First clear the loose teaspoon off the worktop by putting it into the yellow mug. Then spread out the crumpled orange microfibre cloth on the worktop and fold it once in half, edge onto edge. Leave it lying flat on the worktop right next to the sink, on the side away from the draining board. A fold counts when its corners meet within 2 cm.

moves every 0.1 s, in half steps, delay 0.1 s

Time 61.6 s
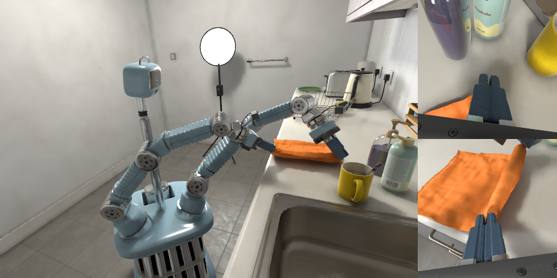C524 R557598447586550509516490402003e432600447 L612598422547568444418510443003e528601494

R514454561479476475500 L512452557507512472500
R512456559477478475500 L512458555511512472500e491494528
R512458561477478475500 L514460557513510472500
R512462563477480473500 L516462559513510474500
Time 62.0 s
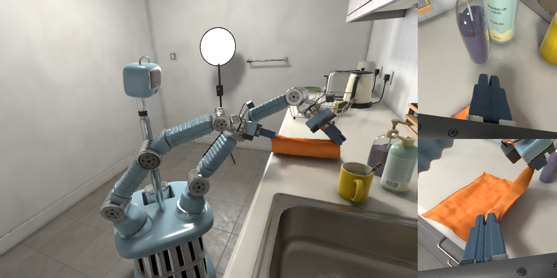C524 R559590457591539515527474407003e432600449 L614591432554563444417527451003e526599498

R514468563477480473500 L514468559515512475500
R513474565475480473500 L516478561517514475500
R517488567475480477500 L518490563519514475500
R519506571473482479500 L519508567523514479500
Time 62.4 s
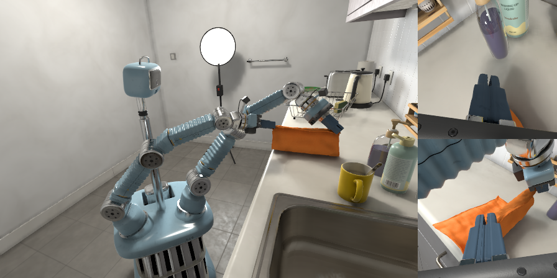C524 R563585471594524524533452419003e434601452 L619586445561558446421548463003e523598504

R519524571473484483500 L521524567527514483500
R519544569472486489500 L522546563528514489500
R520558563476488497500 L520562559528512495500
R516574553480490507500 L516576551526508505500
